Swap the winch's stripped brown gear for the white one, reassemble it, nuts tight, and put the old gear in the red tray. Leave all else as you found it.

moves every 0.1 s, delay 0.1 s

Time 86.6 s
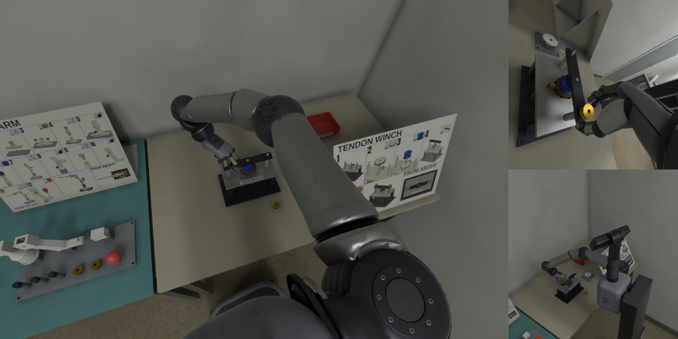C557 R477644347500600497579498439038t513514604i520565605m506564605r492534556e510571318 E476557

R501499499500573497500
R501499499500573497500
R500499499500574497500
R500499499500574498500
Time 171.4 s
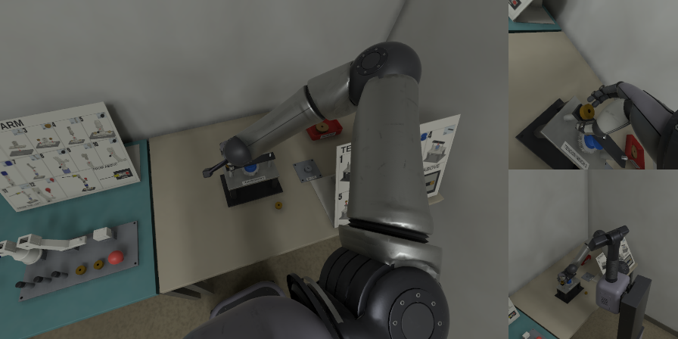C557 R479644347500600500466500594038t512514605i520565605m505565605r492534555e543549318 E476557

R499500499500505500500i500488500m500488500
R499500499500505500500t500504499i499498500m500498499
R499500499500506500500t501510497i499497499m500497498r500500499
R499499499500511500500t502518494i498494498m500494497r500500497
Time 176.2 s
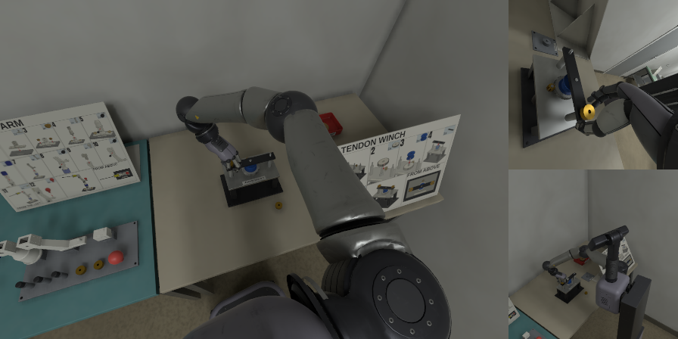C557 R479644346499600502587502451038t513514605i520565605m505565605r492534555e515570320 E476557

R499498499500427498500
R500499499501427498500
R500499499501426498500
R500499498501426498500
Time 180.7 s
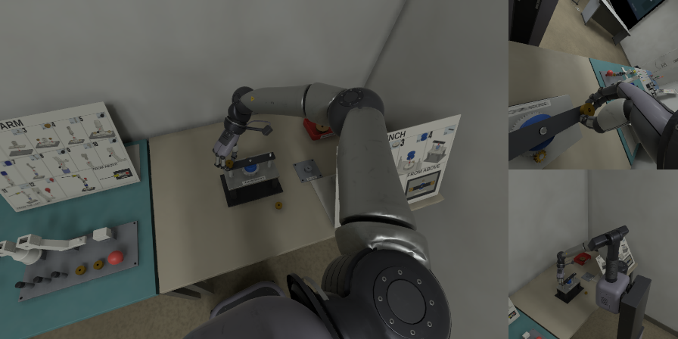C557 R479644347501600500425501434017t513525604i520556605m505554604r492536547e543570321 E476557

R500498497500530502500
hold
hold
hold
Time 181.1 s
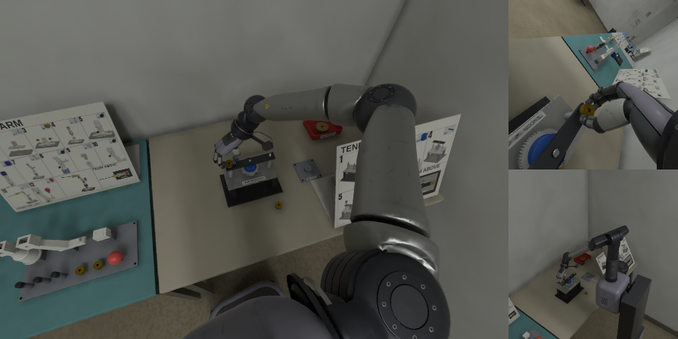C557 R479644346500600500407500464017t513525604i520556605m505554604r492536547e553566319 E476557

hold
R499498497501497500500t502510497i499494499m500497499
R500498497502490500500t501500500i500499500m500499500
R500498497502471500500t500498500i500501500m500501500
R500499498502451499500t500498500i500503500m500503500
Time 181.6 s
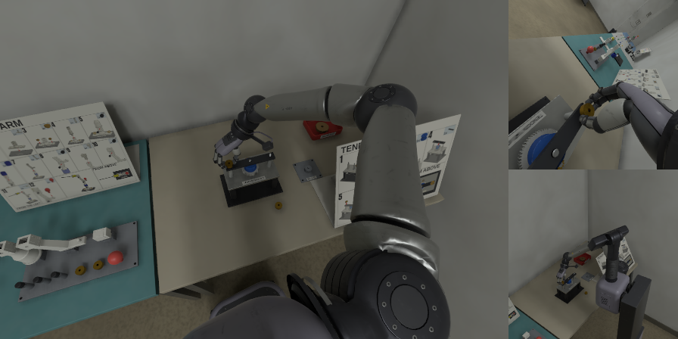C557 R479644346500600501408500462018t513524604i520556605m505554604r492536547e553566319 E476557

R500499498501436499500t500497500i500504500m500504500
R499499499500429499500t500492500i500508500m500508500r500499502
R499499499500427498500t500492500i500506500m500509500r500499504
R499499498500427498500m500506501r500499504
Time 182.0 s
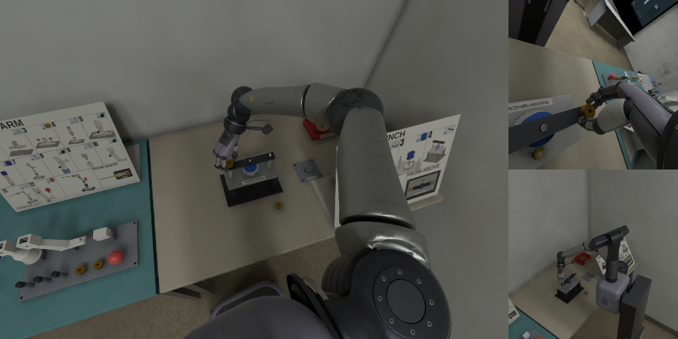C557 R479644347500600503445502416027t513520605i520561605m505559605r492535547e540571322 E476557

R499498498500427498500r500499505
R499498498500427498500r500499504
R499498499500426498500r500500504
R500499499501426497500
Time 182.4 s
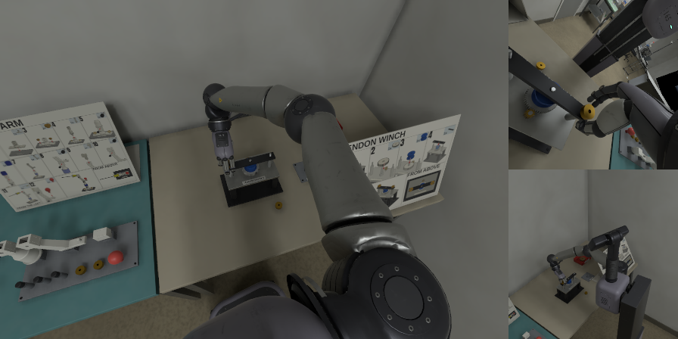C557 R479644346499600502523502403038t513514604i520565605m505565606r492534553e522574321 E476557

R500499499501426497500
R500498499501426498500
R500498499500426498500
R500498499500426498500
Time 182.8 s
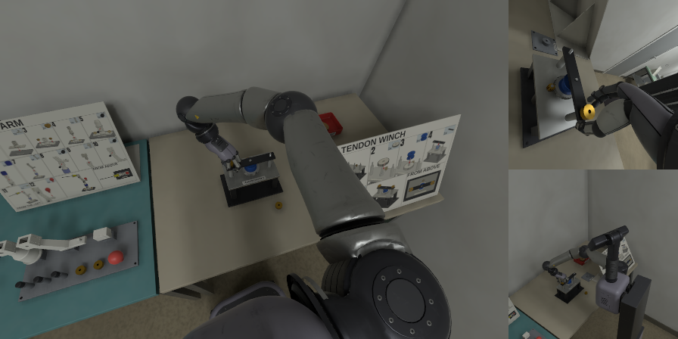C557 R479644346499600502587502451038t513514604i520565605m505565606r492534555e515570320 E476557

R500499499501427498500
R499499499501427498500
R499499499500427498500
R499499498500426498500
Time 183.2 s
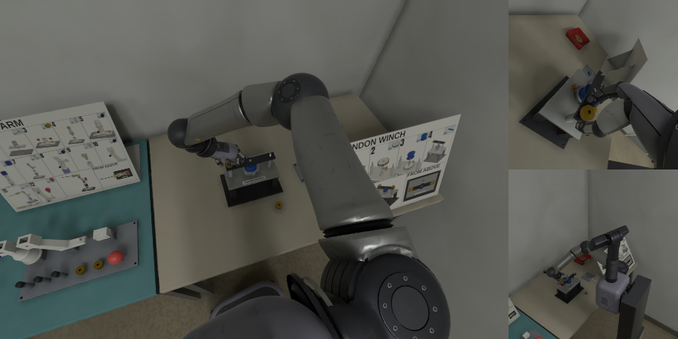C557 R479644347499600502595500531038t513514604i520565605m505565606r492534555e518561320 E476557

R500499498500426498500
R500499498500427498500
R500499498500427498500
R499499497500429499500
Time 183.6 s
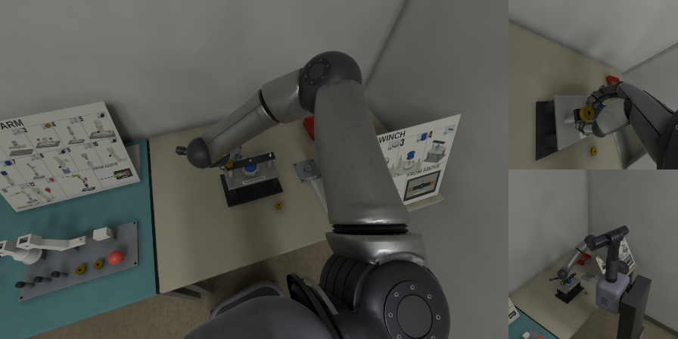C557 R479644347500600502542498591038t513514604i520565605m505565606r492534555e528553319 E476557

R499499497499442499500
R500500497498458500500
R499500499498476500500
R499500499499489500500
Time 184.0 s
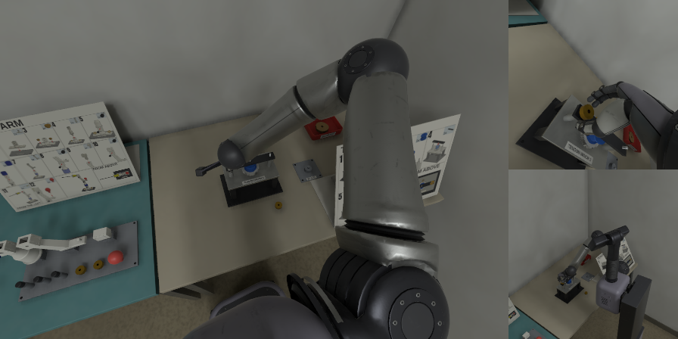C557 R479644346500600501475499597038t513514604i520565605m505565606r492534555e539548318 E476557

hold
hold
hold
R499499499500502500500t500508500i500491500m500491500
R499499499500504500500t500512500i500488500m500488500
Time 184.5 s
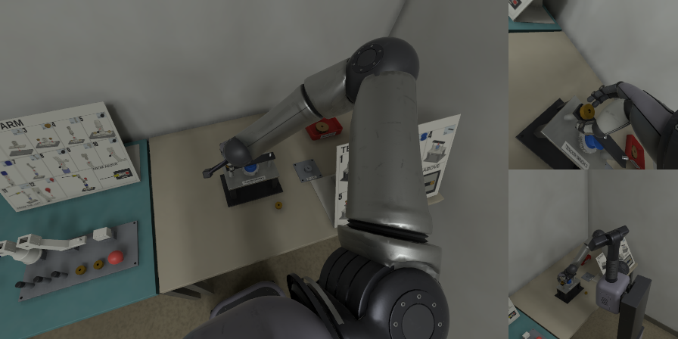C557 R479644346500600500466500594038t513514604i520565605m505565606r492534555e541548317 E476557

R499500499500505500500t499512500i500488500m500488500
R499500499500505500500t500505499i499497499m500497499
R499500500500506500500t501511496i499496498m500496497r500500498
R500500499500511500500t502519493i498492497m500493496
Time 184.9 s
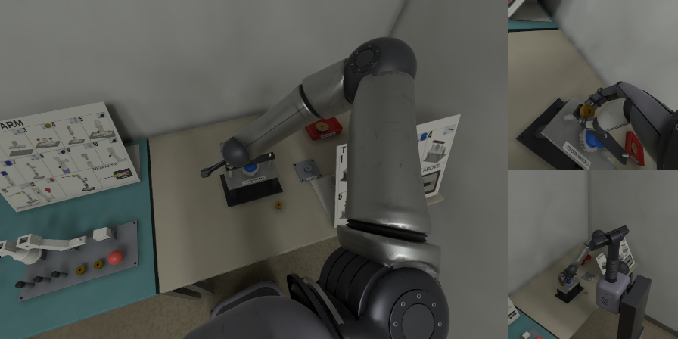C557 R479644346500600500470500595020t512522605i521555606m505555606r492534555e540548317 E476557

R499499500500529500500t503520493m500492496r500500497
R499499500500549500500i498490497m500491497e468507504
R499499500500565500500t503519494r500500498
R499499500500572499500r500500498
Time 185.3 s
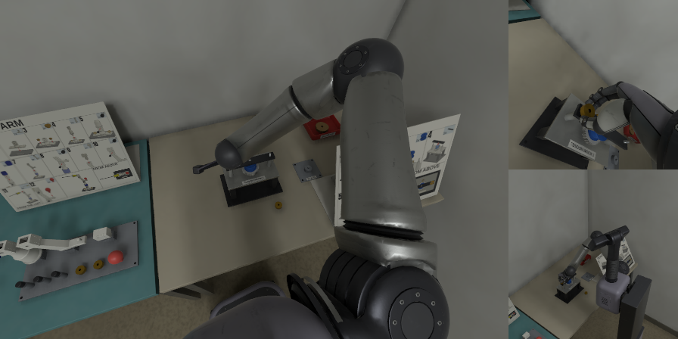C557 R479644347499600499496501600018t512524604i520554605m505554604r492534553e535549318 E476557

R499499500500575499500t503520493m499493497r500500498
R499499500500575499500
R499499499500576499500r500500498
R500499499500576499500
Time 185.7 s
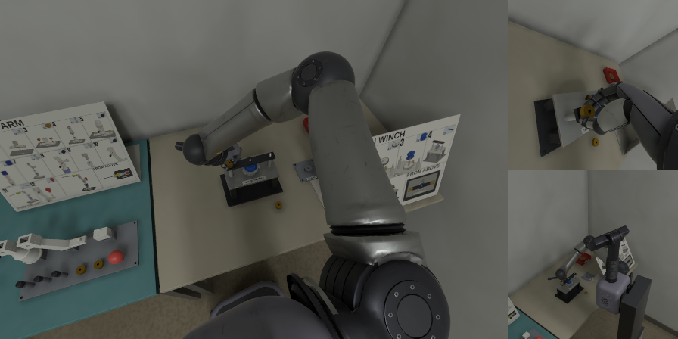C557 R479645347499600500561501579017t512523604i519554605m505553604r492534551e522554319 E476557

R500499499500576500500
R500499499500575500500r500501498
R500499499500575500500
R500499499500575500500
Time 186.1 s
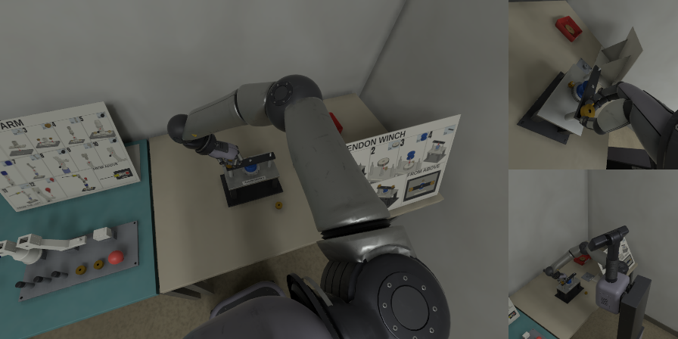C557 R479645346499600500600501497017t511524604i519554605m504553605r492535549e514564319 E476557

R500499499500576500500
R500499500500576500500r499501499
R500499500500575500500
R501499499499575500500
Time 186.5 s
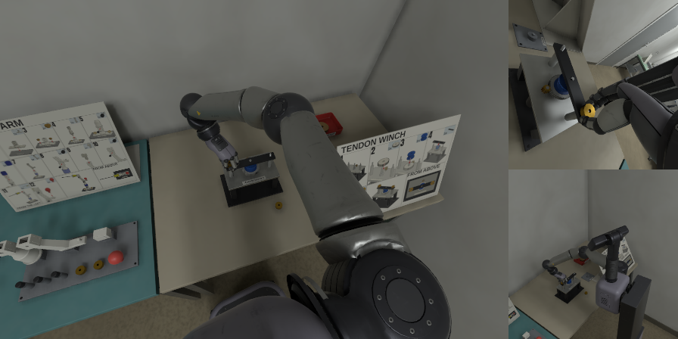C557 R479645346500600501565501424017t512524604i519554605m504553604r492535547e514572320 E476557

R501499499499575500500
R501499499499575500500
R500498499500575500500
R500498499500575500500
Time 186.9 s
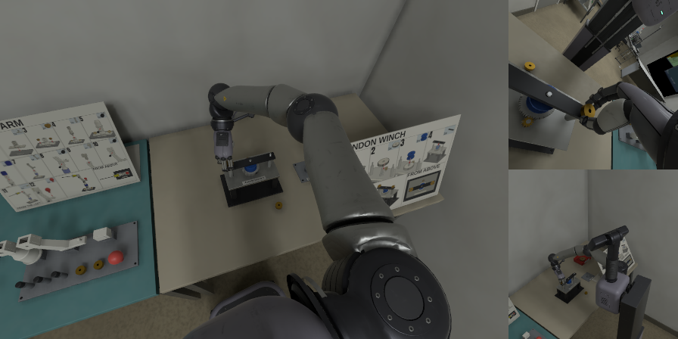C557 R479645346500600500498500400017t512524604i519555605m504553604r491536547e527573322 E476557

R500499499500576501500
R500498499500572501500
R500498498500553502500
hold
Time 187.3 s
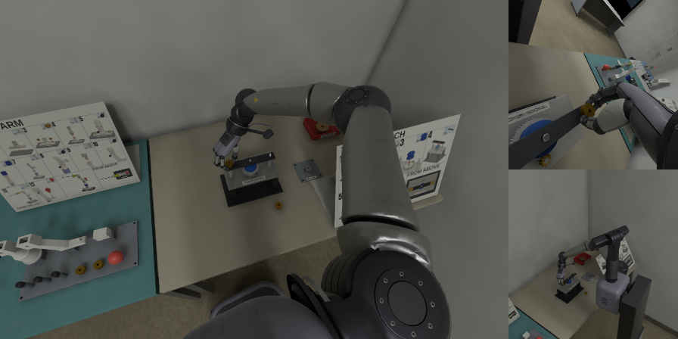C557 R479645347501600500418501442017t512525604i519555605m504554604r491536547e547568321 E476557

hold
hold
hold
hold
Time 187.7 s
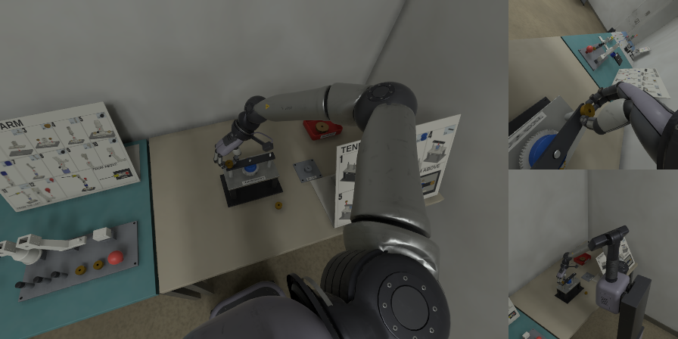C557 R479645346500600500406500465017t512525604i519555605m504554604r491536547e552566319 E476557

R499498498501497500500t502510498i500495499m500496499
R499498498502490500500t500499500i500499500m500499500
R499498499502471499500t500499500i500502500m500501500
R500499499501451499500t500498500i500503500m500503500
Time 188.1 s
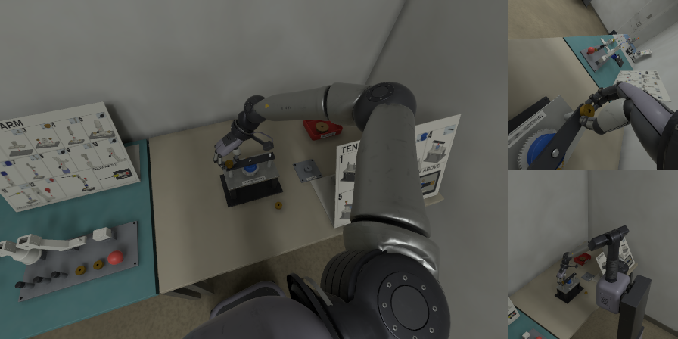C557 R479644346500600500408500462019t512523604i520555605m504554605r491536547e552566319 E476557

R500499499500436499500t500497500i500504500m500504500
R500499499500429499500t500492500i500507500m500509500r500499502
R499499498500427499500i500507500m501509500r500498505
R499499498500427499500i500504500m501506500r501498506
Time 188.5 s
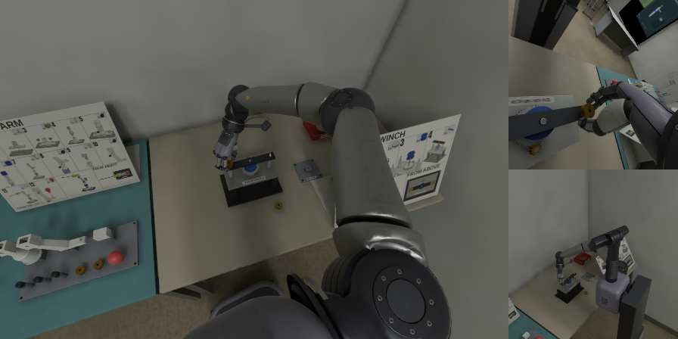C557 R479644347500600502454502411030t512518604i520562605m504561605r491536548e539570322 E476557

R499498498500427498500r501499505
R499498498500427498500r500500504
R499498498500426498500r500500503
R499499499500426498500
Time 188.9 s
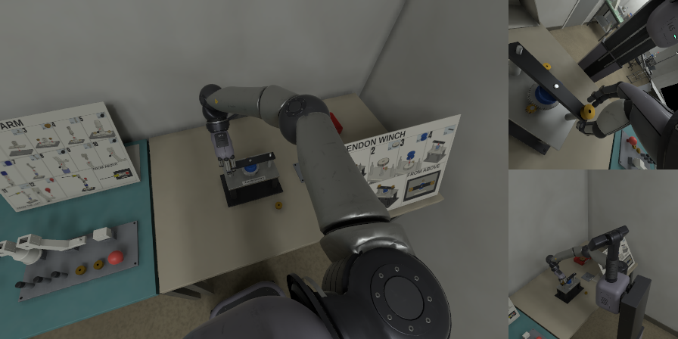C557 R479644346499600502533502406037t512515604i520564605m505565605r492534554e521573321 E476557

R500499499501426498500
R500499499501426498500
R500499499501426498500
R500499499500426498500
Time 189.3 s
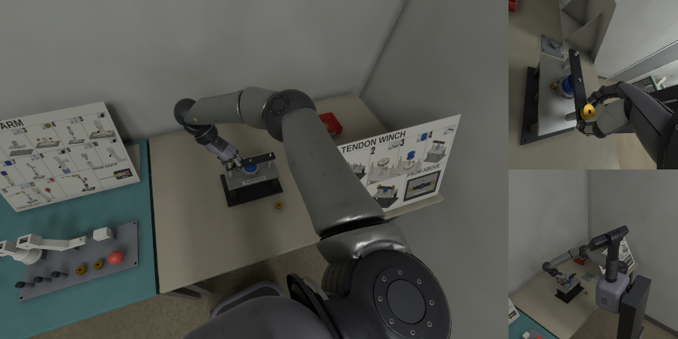C557 R479644346499600502592501460037t512515604i520564605m505565605r492534555e514570320 E476557

R500498499500427499500
R500499499500427499500
R500499498500427499500
R499499498500427499500
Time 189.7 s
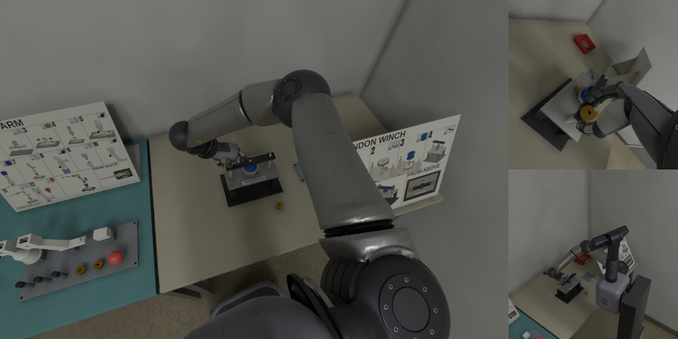C557 R479644347499600501592500540037t512515604i520564605m505565605r492534555e517561320 E476557

R499499498500427499500
R499499498500427499500
R499499497500426499500
R499499497500429499500
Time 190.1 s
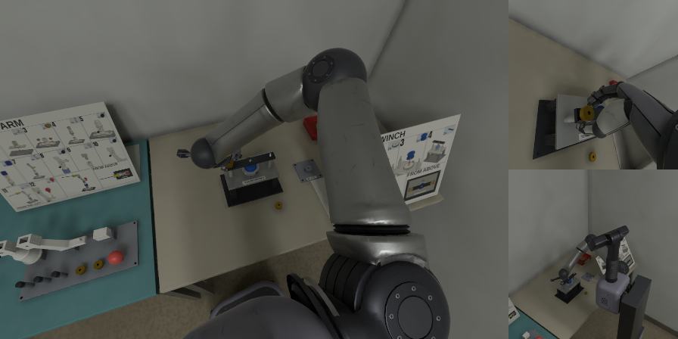C557 R479644347499600501543499590037t512515604i520564605m505565605r492534555e527552319 E476557

R500499497500442499500
R500500498499458500500
R500500498499476500500
hold
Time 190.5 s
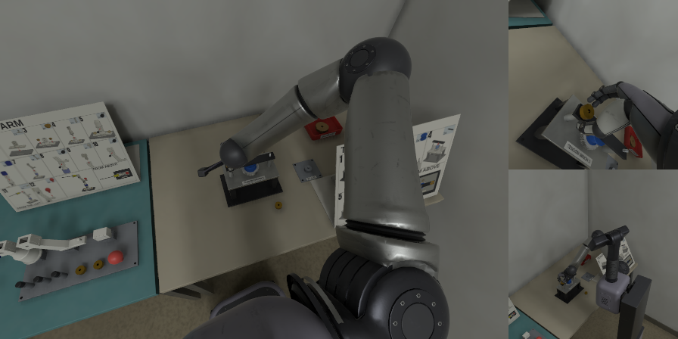C557 R479644347500600500472500596037t512515604i520564605m505565605r492534555e539548318 E476557

R499499499
hold
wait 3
R499500499500502500500t500508501i500491500m500492500
R499500499500503500500t500511501i500488500m500488500
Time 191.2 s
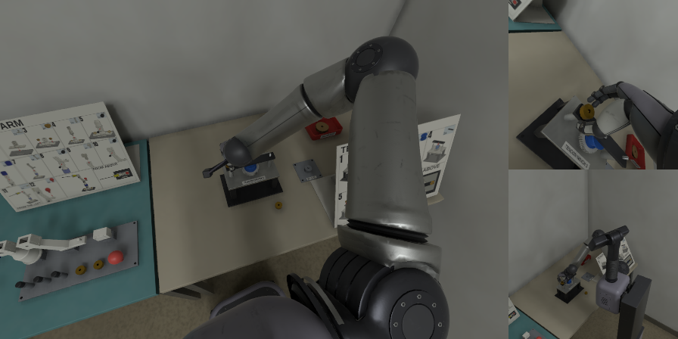C557 R479644346500600500466500594037t512515604i520564605m505565605r492534555e541547317 E476557

R499500499500505500500t500511500i500489500m500488500
R499499499500505500500t501505499i500497499m500497499
R499499499500507500500t502512496i499495498m500497498r500500498
R499499499500511500500t503519493i498491496m500494496
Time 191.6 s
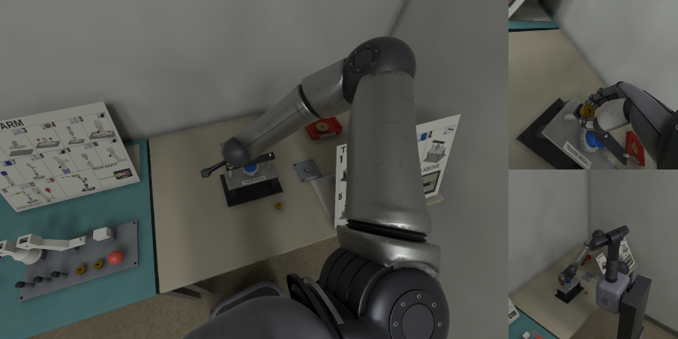C557 R479645346500600500470500595020t512522605i520555606m505555605r492534555e540548317 E476557

R499499500500529500500t503520493m500492497r500500497e483505503
R499499500500549500500t503520493i499489497m500492497
R499499500500565499500r500500498
R499499500501572499500i499490497r500500498
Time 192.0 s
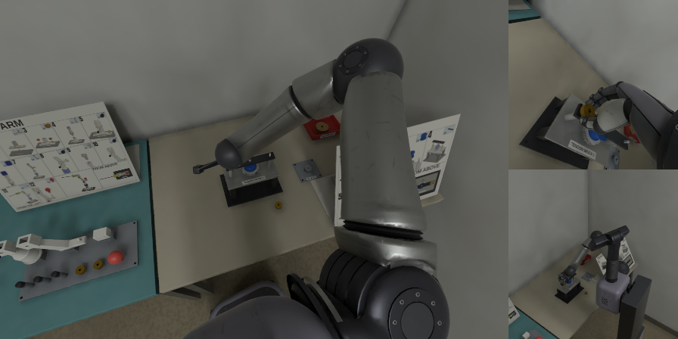C557 R479645347499600499496501600017t512524604i520554605m505554604r492534553e535549318 E476557

R499499500501575499500r500500498
R499499500501575499500
R499499500500576500500t506521493r500500498
R500499499500576500500
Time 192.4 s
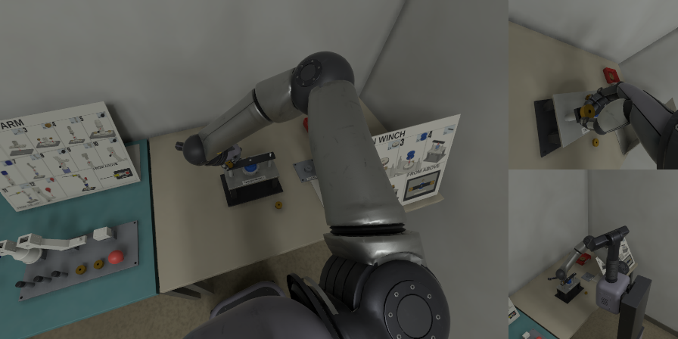C557 R479645347499600500569500572017t510523604i520553605m505553604r492534550e522554319 E476557

R500499499500576500500
R500499500500575500500r500501498
R500499500500575500500
R500499500500575500500
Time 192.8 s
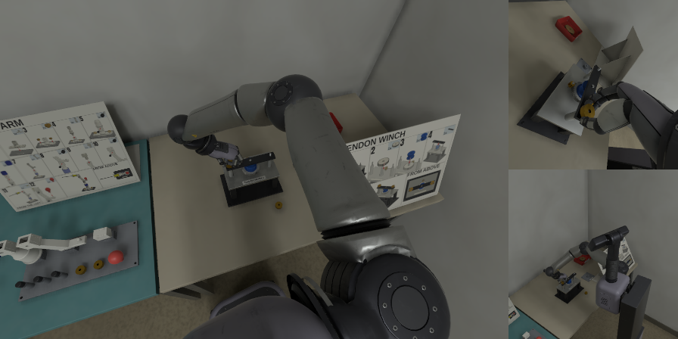C557 R479645346499600500600501508017t511523604i520553605m505554604r492534549e514564319 E476557

R500499500499576500500
R500499500499576500500t506520493r500501499
R501499500499576500500
R501499500500576500500
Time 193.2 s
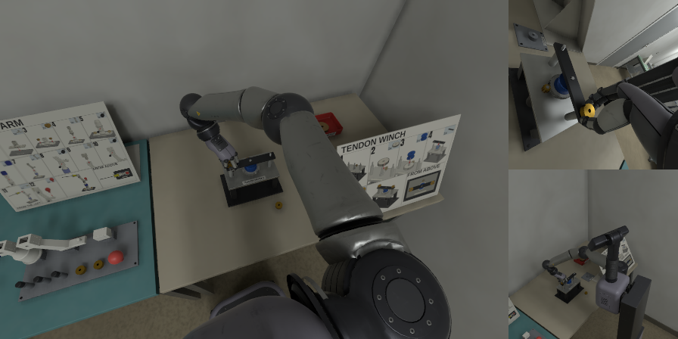C557 R479645346499600500565501424017t512524604i520554605m505554604r492535547e514572320 E476557

R501499500500576500500
R501499500500576500500
R501498499499576500500
R501498499499576500500
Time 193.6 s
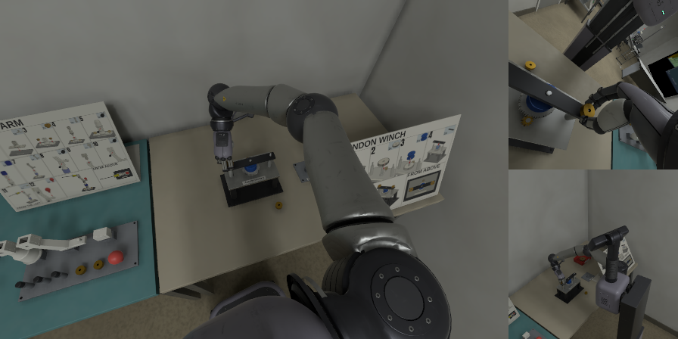C557 R479645346500600501488501401017t512524604i520554605m505554604r492536547e527573322 E476557

R501498499499576501500
R501498498499573501500
R501498498499553502500
R500498498499531502500
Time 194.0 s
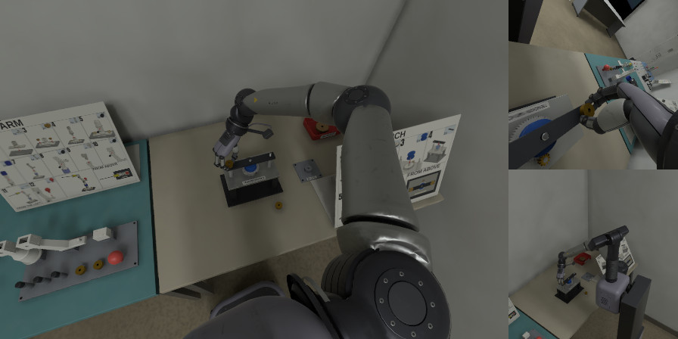C557 R479645347501600501419501441017t513524604i521555605m505554604r492536547e547568321 E476557

hold
hold
hold
hold
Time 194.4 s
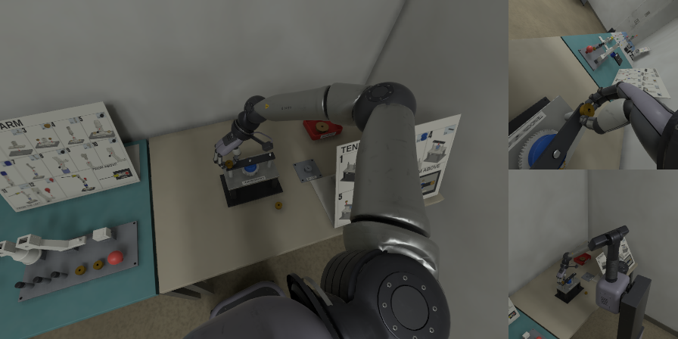C557 R479645346500600499406500465017t513524604i520555605m505554604r492536547e552566319 E476557

R500498498502497500500t502510497i499494498m500497499
R500498497502490500500t501500500i500499500m500499500
R500498498502472499500t500498500i500501500m500501500
R500498498501454499500t500497500i500503500m500503500
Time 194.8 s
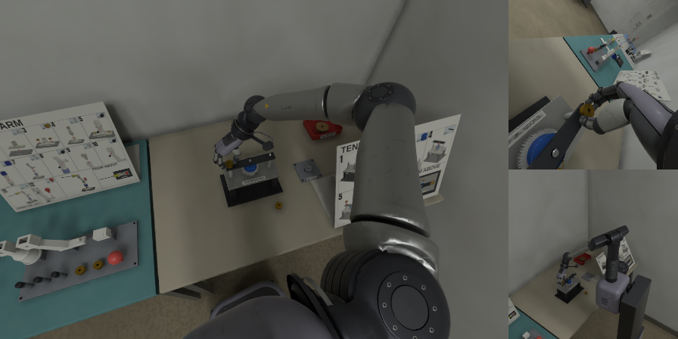C557 R479644346500600501408500460019t513523604i521555605m505554605r492536547e552566319 E476557

R500499498501440499500t500497500i500504500m500504500
R500499499500433499500t500492500i500508500m500508500r500499502
R499499499500431499500m500509500r500498505
R499499498500430499500i499505500m500506500r500498507
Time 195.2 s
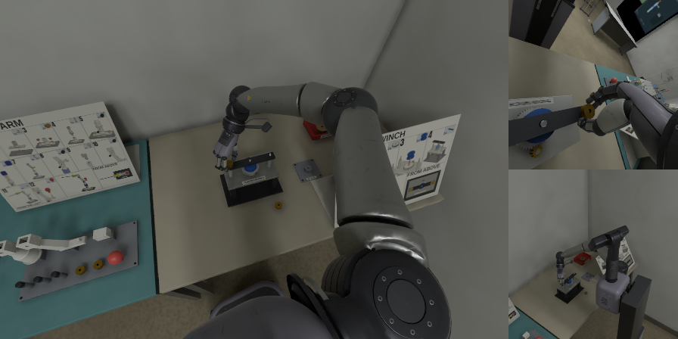C557 R479644347500600502451502413031t513518604i521562605m505561605r492535547e540570322 E476557

R499499498500430499500
R499499498500431498500r500500504
R499498499500431498500
R499498499501431498500
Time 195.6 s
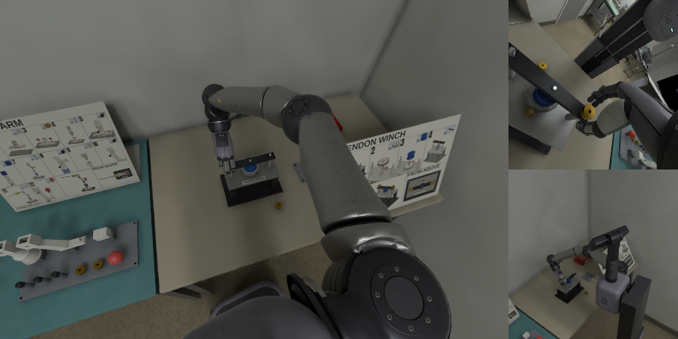C557 R479645346499600502516502401038t513514604i520565605m505565605r492534554e522574321 E476557

R500498499501430498500r500500501
R500499499501430498500
R500499499501430498500
R499499499500430498500
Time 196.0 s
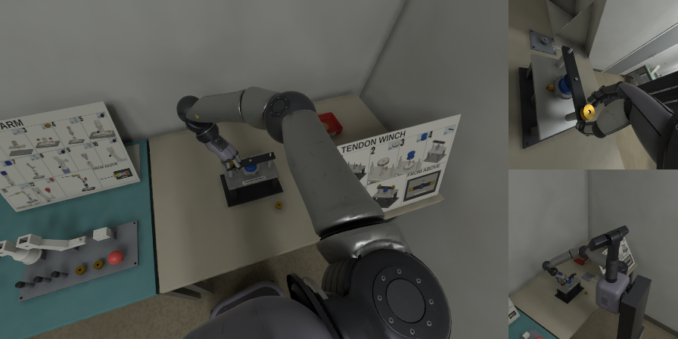C557 R479644346499600502586501449038t513514604i520565605m505565605r492534555e514570320 E476557

R500499499500431498500
R500499499500431499500
R500499499500431499500
R500499498500431499500
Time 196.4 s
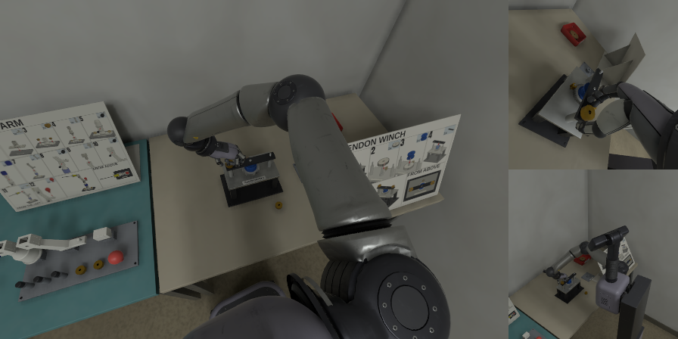C557 R480644347500600502597500524038t513514604i520565605m505565605r492534555e516563319 E476557

R499499498500431499500
R499498498500431499500
R499498498500431499500
R500499497500433499500
